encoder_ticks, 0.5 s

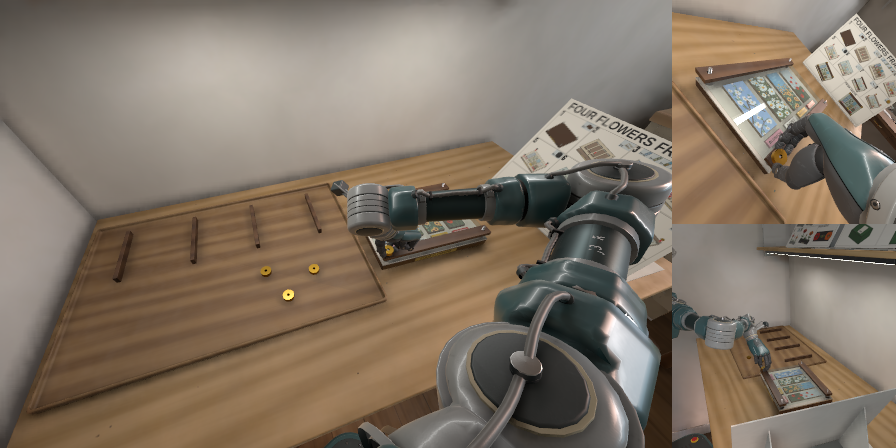R joints 67 86 -82 132 53 -107 136, 347 -393 66, 1 1 -100, -1 -100 -1, 18, tips 14 29 124, 24 62 125, 6 62 124, -10 43 56, -22 41 51. Torso joints 637. Base. Head -38 46. Camera 115 -54 559, 55 -42 -72, -61 -79 0
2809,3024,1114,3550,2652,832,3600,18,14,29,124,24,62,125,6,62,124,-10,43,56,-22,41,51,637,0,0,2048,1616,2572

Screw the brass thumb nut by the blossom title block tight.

2810,3002,1122,3528,2685,795,3646,25,15,27,124,24,67,125,6,66,124,-11,42,56,-21,41,51,637,0,0,2048,1617,2572
